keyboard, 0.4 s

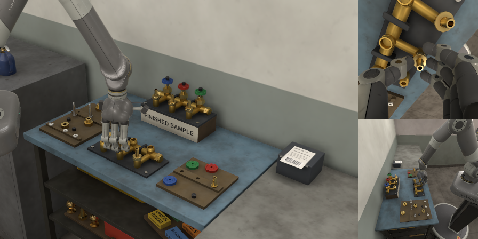R -184 845 1384, 0 100 0, -19 0 -98, 21, tips 0 -20 175, 30 16 176, 0 25 178, -30 16 176. Base. Camera 917, 1 48 88, 100 -2 0

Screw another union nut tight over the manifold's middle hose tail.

> d2 s1 e46 x15 thumb 0 -4 2 index 0 3 1 middle 0 3 1 ring 0 2 1
